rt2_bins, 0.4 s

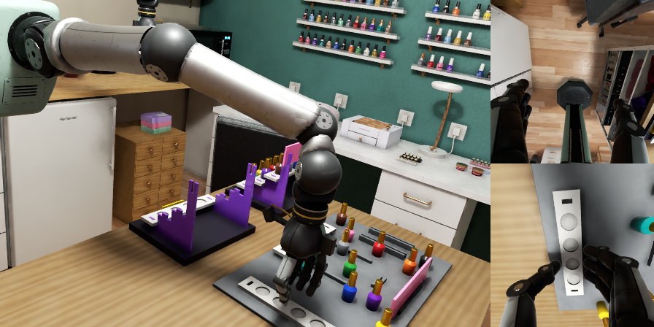R 171 -859 918, -1 0 -100, 100 -2 -1, 35, tips 0 -27 145, 23 26 146, 0 25 147, -23 25 147. L 584 79 1158, 0 0 -100, 0 -100 0, 126, tips 0 76 145, 23 -74 147, 0 -74 147, -23 -74 147. Base. Camera -457 -1147 1397, 77 54 -34, 61 -78 14

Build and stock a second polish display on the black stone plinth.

0 129 128 106 128 128 128 184 128 128 128 128 128 128 128 128 128 128 128 128 128 128 128 128 128 128 0 128 128 128 128 128 128 128 128 128 128 128 128 128 128 128
